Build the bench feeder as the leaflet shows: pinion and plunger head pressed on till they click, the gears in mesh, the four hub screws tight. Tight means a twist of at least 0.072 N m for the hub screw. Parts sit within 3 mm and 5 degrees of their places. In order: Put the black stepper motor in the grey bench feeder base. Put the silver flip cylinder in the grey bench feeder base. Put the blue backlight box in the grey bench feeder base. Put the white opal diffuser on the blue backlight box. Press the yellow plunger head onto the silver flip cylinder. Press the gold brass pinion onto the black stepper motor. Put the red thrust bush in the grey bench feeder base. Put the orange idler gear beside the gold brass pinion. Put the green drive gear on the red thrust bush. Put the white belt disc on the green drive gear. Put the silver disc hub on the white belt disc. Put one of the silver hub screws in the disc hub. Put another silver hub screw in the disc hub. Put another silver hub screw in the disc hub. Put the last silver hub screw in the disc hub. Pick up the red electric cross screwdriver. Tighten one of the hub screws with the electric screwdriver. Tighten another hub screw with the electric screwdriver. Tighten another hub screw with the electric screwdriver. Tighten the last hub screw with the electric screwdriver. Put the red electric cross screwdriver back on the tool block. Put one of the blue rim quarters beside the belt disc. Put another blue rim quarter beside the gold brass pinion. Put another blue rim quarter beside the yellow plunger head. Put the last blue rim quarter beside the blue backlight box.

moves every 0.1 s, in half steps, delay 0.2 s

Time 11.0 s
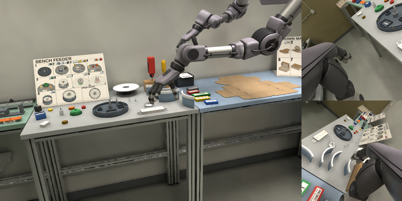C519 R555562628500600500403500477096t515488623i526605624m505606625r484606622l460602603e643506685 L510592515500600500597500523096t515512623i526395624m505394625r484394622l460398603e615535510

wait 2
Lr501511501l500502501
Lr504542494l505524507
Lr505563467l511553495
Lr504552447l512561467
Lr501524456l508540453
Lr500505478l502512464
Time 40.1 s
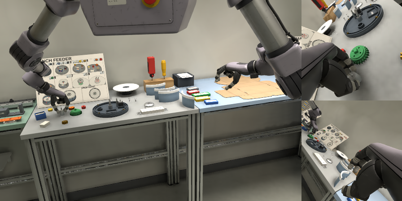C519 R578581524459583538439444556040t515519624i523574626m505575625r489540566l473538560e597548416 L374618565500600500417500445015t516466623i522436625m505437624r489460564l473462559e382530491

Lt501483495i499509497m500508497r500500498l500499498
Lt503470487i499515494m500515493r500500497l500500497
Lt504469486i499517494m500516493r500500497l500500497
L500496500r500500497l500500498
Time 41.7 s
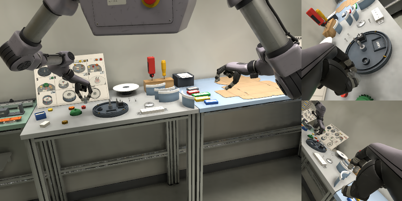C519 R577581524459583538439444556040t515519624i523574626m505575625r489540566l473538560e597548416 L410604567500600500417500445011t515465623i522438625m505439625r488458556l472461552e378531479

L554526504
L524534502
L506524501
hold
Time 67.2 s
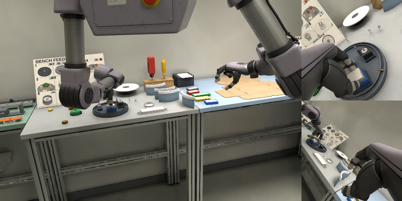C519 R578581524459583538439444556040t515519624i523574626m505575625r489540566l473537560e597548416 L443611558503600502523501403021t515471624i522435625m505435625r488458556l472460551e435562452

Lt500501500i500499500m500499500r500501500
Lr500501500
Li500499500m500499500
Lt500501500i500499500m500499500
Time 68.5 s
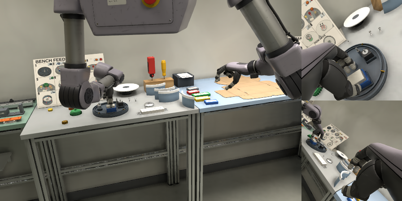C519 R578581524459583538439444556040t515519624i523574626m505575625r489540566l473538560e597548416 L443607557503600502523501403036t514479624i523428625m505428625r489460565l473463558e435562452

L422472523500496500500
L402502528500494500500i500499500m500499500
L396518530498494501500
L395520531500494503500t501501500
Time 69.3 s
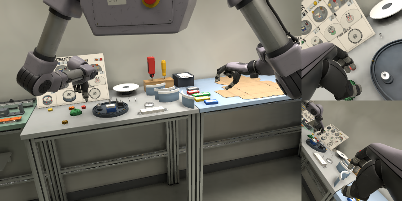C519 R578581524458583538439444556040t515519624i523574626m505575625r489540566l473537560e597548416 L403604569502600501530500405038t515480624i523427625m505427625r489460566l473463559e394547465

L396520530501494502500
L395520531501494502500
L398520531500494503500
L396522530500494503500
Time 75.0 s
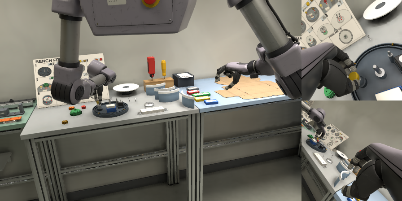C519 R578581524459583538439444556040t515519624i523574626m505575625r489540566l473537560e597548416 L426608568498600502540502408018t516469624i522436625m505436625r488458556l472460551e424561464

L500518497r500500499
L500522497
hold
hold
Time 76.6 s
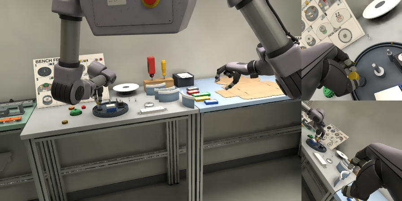C519 R578581524459583538439444556040t515519624i523574626m505575625r489540566l473538560e597548416 L426609568498600501540502408017t515468624i522437625m505436625r488457555l472460551e424561464

L500502500
L500504500t503475490i499512496m500512495
Lt501491498i500504499m500504499
Lt500501500i500499500m500499500
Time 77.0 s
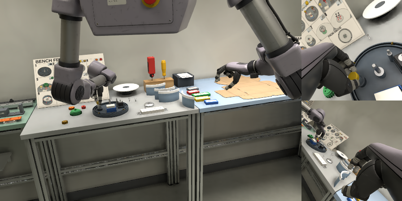C519 R578581524459583538439444556040t515519624i523574626m505575625r489540566l473538560e597548416 L426609568498600501540502408017t515469624i522437625m505436625r488457555l472460551e424561464

hold
Li500499500
Lt500500499m500499500
Lt500502500i500497500m500497500
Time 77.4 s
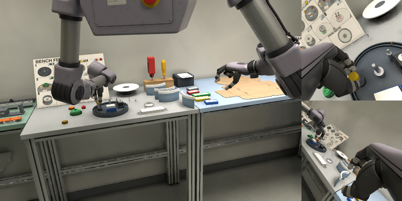C519 R578581524459583538439444556040t515519624i523574626m505575625r489540566l473538560e597548416 L426610568498600501540502408021t515471624i522435625m505434625r488457555l472460551e424561464

Lt500507500i501493500m500493500r500501503l500501502
Lt500507500i501493500m500493500r500503506l500501504
Lt500505500i500496500m500497500r500503507l500501504
L500496500r500502506l500501505
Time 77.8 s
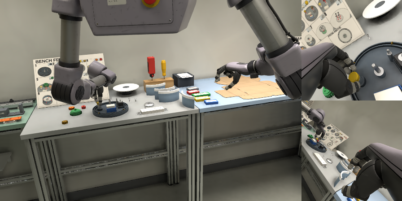C519 R578581524459583538439444556040t515519624i523574626m505575625r489540566l473538560e597548416 L426610568498600501540502408030t515475624i522431625m505430625r488458557l472461552e424561464

L499478498r500500505l500501504
L494460495t500501500i500499500m500500501
L470462478500504500500m500499500l500501502
L445476459500508500500t500502500i500498500m500498500
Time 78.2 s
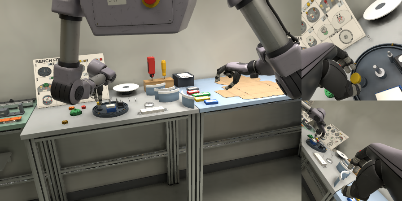C519 R578581524459583538439444556040t515519624i523574626m505575625r489540566l473538560e597548416 L425605567498600502540502408035t515478624i523428625m505428625r489460565l473462558e423560463

L430494446499510498500t500502501l500500501
L426508441499510498500t500503501i500498500m500498500
L422514439499510498500i500498500m500498500
L421516437499510498500
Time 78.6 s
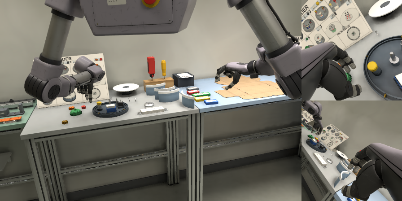C519 R578581524458583538439444556040t515519624i523574626m505575625r489540566l473538560e597548416 L412603557498600501534502406040t515481624i523426625m505426625r489460566l473462560e400550454

L423514440499510498500
L427514442499508498500
L435520449499508498500
L447530458499508498500
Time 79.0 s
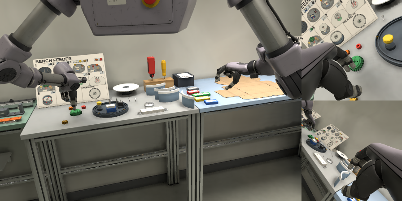C519 R578581524458583538439444556040t515519624i523574626m505575625r489540566l473538560e597548416 L397606545499600501527501404042t515482625i523425625m505424625r489460566l473462560e380533448

L469534473
L487534487
L498522497
hold
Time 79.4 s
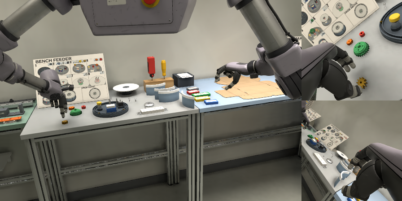C519 R577581524458583538439444556040t515519624i523574626m505575625r489540566l473538560e597548416 L387612538500600500523500403042t515482625i523425625m505424625r489460566l473462560e371521447

hold
hold
L500516500
L498532501t500497500i500501500m500502500
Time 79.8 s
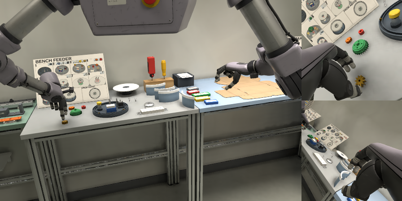C519 R577581524459583538439444556040t515519624i523574626m505575625r489540566l473538560e597548416 L387614538500600500523500403042t515482625i523425625m505424625r489460566l473462560e374524446

L500536500t500496499m500501500
L500530500t501489498i500505499m500504499r500500499l500500499
L500518500t500499500i500502500m500502500r500500501l500501500
Lt500495500i500502500m500503500r500500499l500500499
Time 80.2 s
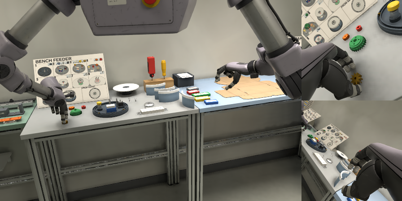C519 R578581524459583538439444556040t515519624i523574626m505575625r489540566l473538560e597548416 L387620538500600500523500403038t515479624i523425625m505426625r489460566l473462560e378530444

Lt500504501m500500501r500500501l500500501
Lt500501500m500501500
Lt500498500i500504500m500504500
Lt500496500m500505500
Li500504500m500505500
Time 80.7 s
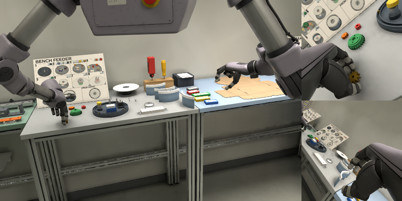C519 R578581524459583538439444556040t515519624i523574626m505575625r489540566l473538560e597548416 L387621538500600500523500403032t515476624i523429625m505429625r489460566l473462560e381533444

Lt500496500i500504500m500505500
Lt500496500i500504500m500505500
Lt500501500i500504500m500501500
Li500504500m500499500
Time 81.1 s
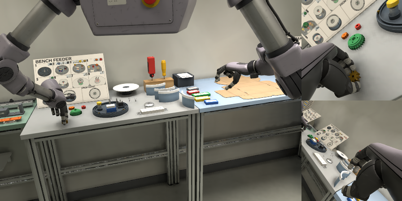C519 R578581524459583538439444556040t515519624i523574626m505575625r489540566l473538560e597548416 L387621538500600500523500403024t515473625i522434625m505434626r489460566l473462560e381532444

Lt500492498i500502499m500504498l500500499
Lt502478494i499507498m500511496r500500497l500500497
Lt503472491i499510497m500513495
Lt502476492i499510497m500513495r500500497
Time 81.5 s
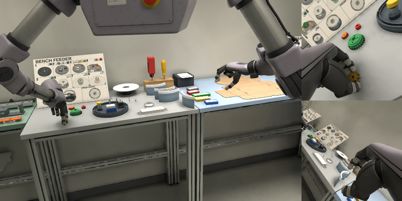C519 R578581524459583538439444556040t515519624i523574626m505575625r489540566l473538560e597548416 L387621538500600500524500403021t515471624i522436625m505435625r489460566l473462559e381532444

L500496500t502477491i499510496m500515494r500500497l500500498
L500474500t502476491i499511496r500500497l500500498
L502448503500502500500l500500498
L518432514500504500500i499510497r500500497l500500498
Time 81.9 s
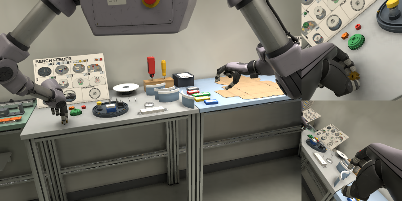C519 R578581524459583538439444556040t515519624i523574626m505575625r489540566l473538560e597548416 L387621537500600500524500403018t515469624i522437624m505435625r489460562l473462556e380532444

L540432525500506500500t503473489i499512496m500517493l500500498
L565452538500510500500t504470487i499513495m500518492r500499497l500499498
L584476549500512500500t504468486i499514495m500519491l500499498
L596488552500514500500r500499498l500499498
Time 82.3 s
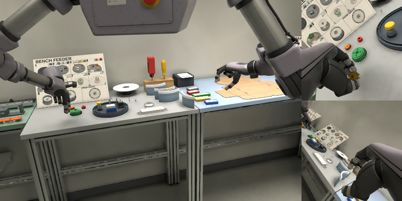C519 R577581524458583538439444556040t515519624i523574626m505575625r489540566l473538560e597548416 L393607541500600500520500402018t515469624i522437624m505435625r489460559l473462554e371522448

L597488554500516500500r500499498
L593488555500514500500t503472488i499513496m500518492l500499499
L594488556500514500500t502477491i499510497m500515494r500499499l500499499
L594490553500514500500t502479492i499509497m500514494
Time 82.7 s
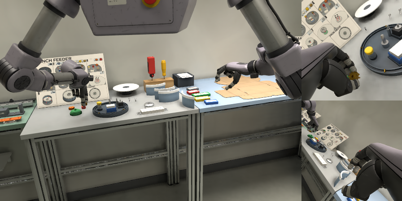C519 R577581524459583538439444556040t515519624i523574626m505575625r489540566l473538560e597548416 L413604552500600500509500400017t515469624i522437624m505435625r488458556l473461552e388541450

L593488555500516500500r500499500l500499499
L594488556500516500500
L593490555500514500500
L586496549500512500500
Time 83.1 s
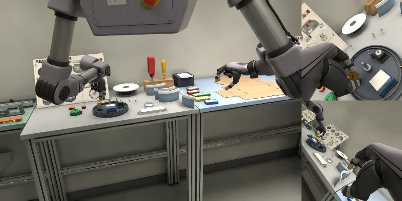C519 R578581524459583538439444556040t515519624i523574626m505575625r489540566l473538560e597548416 L434601564500600500498500400018t515469624i522437625m505435625r488457556l472460551e414557459

L573504542500512500500
L546520527500508500500
L521532511
L506524501t503475491i499511497m500516493
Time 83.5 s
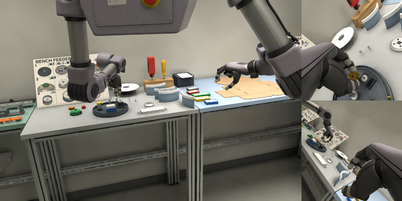C519 R578581525459583538439444556040t515519624i523574626m505575625r489540566l473538560e597548416 L453602575500600500488500401018t515469624i522437624m505435625r488457556l472460550e438562471

L500508500t503473489i499512496m500517492
hold
Lt503473490
Lm500517493
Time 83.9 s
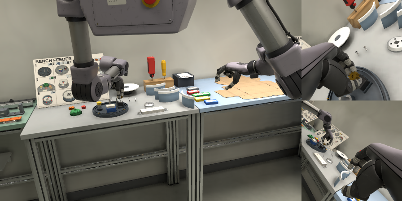C519 R578581524459583538439444556040t515519624i523574626m505575625r489540566l473538560e597548416 L453605575500600500488500401018t515469624i522437625m505435625r488457556l472460550e439562471

L500504497503500500500
L501506494507500502500
L501508494
L500508497
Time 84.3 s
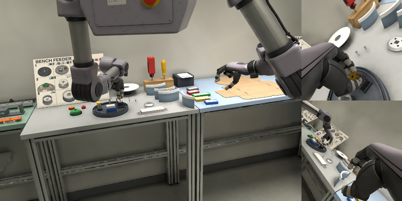C519 R578581524459583538439444556040t515519624i523574626m505575625r489540566l473538560e597548416 L453606575499600502488502401018t515469624i522437625m505435625r488457556l472460550e440563469

L500508503
L500510500
L500506500
hold
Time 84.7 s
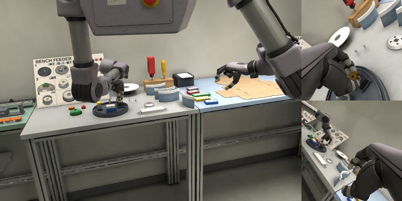C519 R578581524459583538439444556040t515519624i523574626m505575625r489540566l473537560e597548416 L453608574499600503488503401018t515469624i522438625m505435625r488457556l472460550e440563469

hold
hold
L500506500
L500510500
L500512500
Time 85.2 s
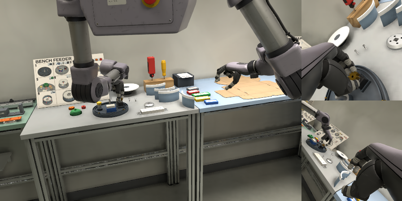C519 R578581524459583538439444556040t515519624i523574626m505575625r489540566l473537560e597548416 L453608574499600503488503401018t515469624i522438625m505435625r488457556l472460550e440563469

L500510500
L500510500t503471488m500517492
L500512500t504468486i499513495m500519491
hold
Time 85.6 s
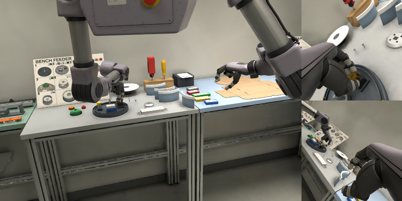C519 R578581524459583538439444556040t515519624i523574626m505575625r489540566l473537560e597548416 L453610574499600503488503401017t515469624i522438624m505436625r488457556l472460550e440563469

hold
Li499512496
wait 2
L499506498
L499500498
L500496500
L500494500
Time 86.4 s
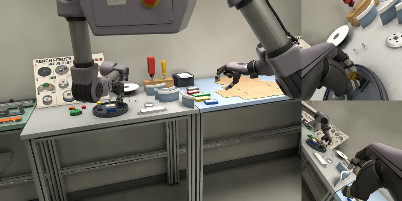C519 R578581524459583538439444556040t515519624i523574626m505575625r489540566l473538560e597548416 L453610574499600503488503401017t515469624i522438624m505436625r488457556l472460550e440563469

L500494500t503472488i499511496m500517492
L500496500t502478492i500508498m500514494
hold
hold
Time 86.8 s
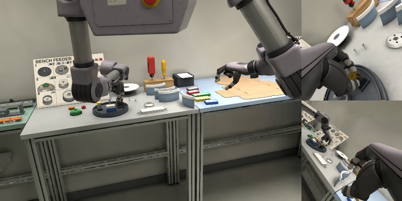C519 R578581524459583538439444556040t515519624i523574626m505575625r489540566l473538560e597548416 L453609574499600503488503401017t515469624i522438624m505436625r488457556l472460550e440563469

L500502500
L500504500t501483495i500507498m500511496
Lt500494499i500502500m500504499
Lt500500499i500499500m500499500
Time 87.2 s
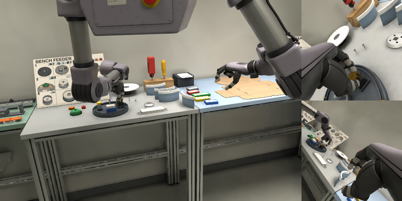C519 R578581524459583538439444556040t515519624i523574626m505575625r489540566l473538560e597548416 L453610574499600503488503401018t515469624i522437625m505435625r488457556l472460550e440563469

Lt500500499
Li500499500
Lt501500500i500499500m500499500
Lt500502500i500497500m500497500
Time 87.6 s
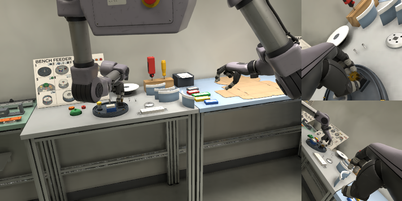C519 R578581524459583538439444556040t515519624i523574626m505575625r489540566l473538560e597548416 L453610574499600503488503401022t515472624i522436625m505433626r488457556l472460550e440563469

Lt500507500i501492500m500493499r500501503l500501502
Lt500509500i501489500m500493499r500502506l501502505
Lt500507500i501493500m500496499r500503507l501502506
Lt500502500i500498500r500502506l500502505
